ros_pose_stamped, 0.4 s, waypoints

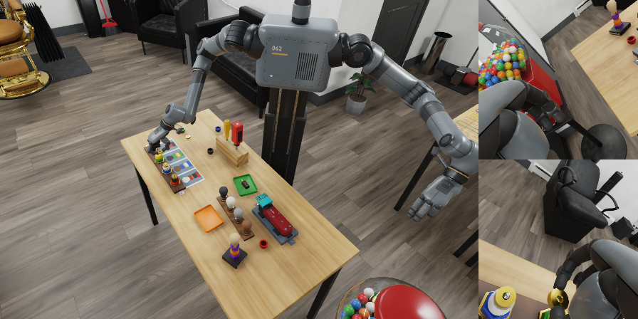R 244 -564 99, 0 2 -100, 52 -86 -1, 9, tips 17 28 107, 25 62 109, 6 44 66, -13 42 58. L 517 470 284, 0 0 -100, -77 64 0, 58, tips 17 -10 124, 27 -84 125, 6 -85 125, -13 -40 66. Base. Camera 1205 -7 1064, -71 -13 -69, -19 98 1
right_pose: {position: {x: 0.2439, y: -0.5640, z: 0.0993}, orientation: {x: -0.963, y: -0.269, z: -0.003, w: 0.007}}
right_gripper: {position: 0.0087}
right_thumb: {thumb_x: 0.0171, thumb_y: 0.0281, thumb_z: 0.1073}
right_index: {index_x: 0.0254, index_y: 0.0625, index_z: 0.1088}
right_middle: {middle_x: 0.0056, middle_y: 0.0441, middle_z: 0.0655}
right_ring: {ring_x: -0.0135, ring_y: 0.0421, ring_z: 0.0581}
left_pose: {position: {x: 0.5171, y: 0.4700, z: 0.2839}, orientation: {x: 0.425, y: -0.905, z: 0.001, w: 0.001}}
left_gripper: {position: 0.0581}
left_thumb: {thumb_x: 0.0166, thumb_y: -0.0095, thumb_z: 0.1240}
left_index: {index_x: 0.0269, index_y: -0.0837, index_z: 0.1248}
left_middle: {middle_x: 0.0056, middle_y: -0.0846, middle_z: 0.1248}
left_ring: {ring_x: -0.0131, ring_y: -0.0399, ring_z: 0.0662}
base: {forward: 0.0000, left: 0.0000, turn_left: 0.000}

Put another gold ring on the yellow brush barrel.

right_pose: {position: {x: 0.2166, y: -0.5933, z: 0.0800}, orientation: {x: -0.966, y: -0.259, z: -0.003, w: 0.005}}
right_gripper: {position: 0.0000}
right_thumb: {thumb_x: 0.0182, thumb_y: 0.0302, thumb_z: 0.1062}
right_index: {index_x: 0.0253, index_y: 0.0579, index_z: 0.1068}
right_middle: {middle_x: 0.0056, middle_y: 0.0441, middle_z: 0.0659}
right_ring: {ring_x: -0.0132, ring_y: 0.0413, ring_z: 0.0587}
left_pose: {position: {x: 0.5172, y: 0.4706, z: 0.2845}, orientation: {x: 0.423, y: -0.906, z: 0.001, w: 0.002}}
left_gripper: {position: 0.0582}
left_thumb: {thumb_x: 0.0166, thumb_y: -0.0096, thumb_z: 0.1240}
left_index: {index_x: 0.0269, index_y: -0.0839, index_z: 0.1248}
left_middle: {middle_x: 0.0056, middle_y: -0.0851, middle_z: 0.1249}
left_ring: {ring_x: -0.0133, ring_y: -0.0402, ring_z: 0.0657}
base: {forward: 0.0001, left: 0.0000, turn_left: 0.000}
